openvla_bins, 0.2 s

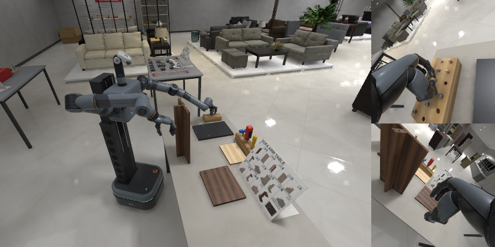R -113 50 1083, 4 83 55, 93 -23 28, 45, tips 17 16 124, 26 78 124, 6 78 124, -15 78 121. L 285 -90 1973, 1 83 56, -54 48 -69, 0, tips 16 -36 107, 25 -55 109, 6 -44 65, -13 -42 58. Base. Camera 1799, -1 -83 -56

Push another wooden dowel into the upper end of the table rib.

128 128 128 128 128 128 120 128 128 128 128 128 128 128 128 128 128 128 128 128 126 127 128 128 128 0 128 128 128 128 128 128 128 128 128 128 128 128 128 128 128
